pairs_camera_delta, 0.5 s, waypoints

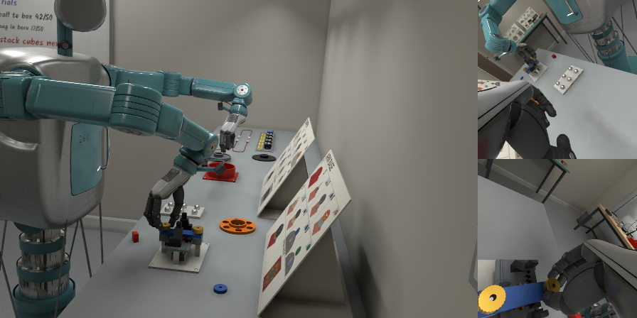R -179 159 1166, -7 97 25, -78 10 -62, 17, tips 15 32 124, 24 64 125, 6 63 125. L -43 -23 1665, -7 97 24, 29 -21 93, 20, tips 17 -22 106, 17 -72 107, 6 -43 74. Base. Camera 533, 7 -97 -24

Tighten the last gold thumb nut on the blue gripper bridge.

R: position x=+0 y=+1 z=-2 rotation rx=-4.1 ry=+55.4 rz=+14.0 grip=-15 thumb thumb_x=+4 thumb_y=+25 thumb_z=-10 index index_x=-2 index_y=-14 index_z=-5 middle middle_x=+1 middle_y=-11 middle_z=-5 | L: position x=+0 y=+0 z=+0 grip=+1 thumb thumb_x=+0 thumb_y=+0 thumb_z=+0 index index_x=+0 index_y=+0 index_z=+0 middle middle_x=+0 middle_y=+0 middle_z=+0 | base forward=+0 left=+0 turn_left=+0.0
